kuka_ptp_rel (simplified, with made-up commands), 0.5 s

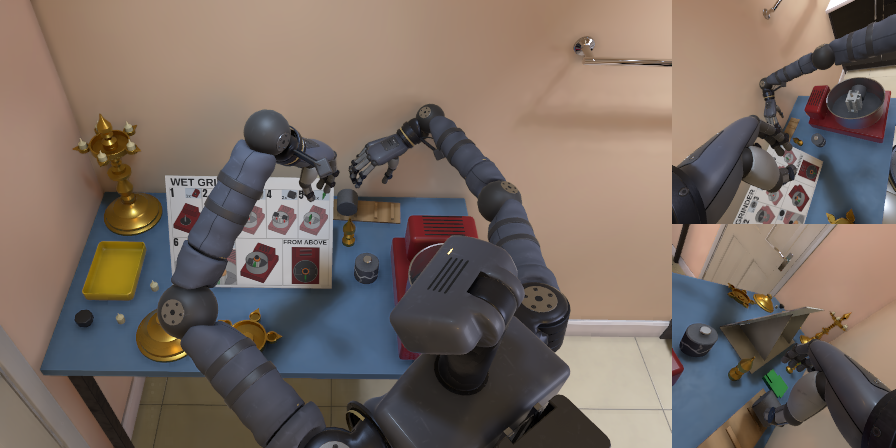R joints 79 41 -67 33 124 -86 -91, 665 -347 171, 14 24 -96, 18 95 26, 73, tips 15 3 125, 21 91 126, 4 91 126, -13 91 122, -28 93 108. L joints 102 12 -52 80 97 -95 -1, 480 -41 461, 0 0 -100, -24 97 0, 20, tips 15 -30 124, 24 -65 125, 6 -65 125, -10 -41 66, -22 -39 59. Torso joints 630. Base. Camera -167 419 1254, 52 -41 -75, -59 -81 3

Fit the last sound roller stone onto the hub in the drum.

R: PTP_REL {A1 -5.70, A2 -1.65, A3 -0.93, A4 2.70, A5 -0.10, A6 22.75, A7 11.09}
R: GRIP(73.1)
L: GRIP(20.4)
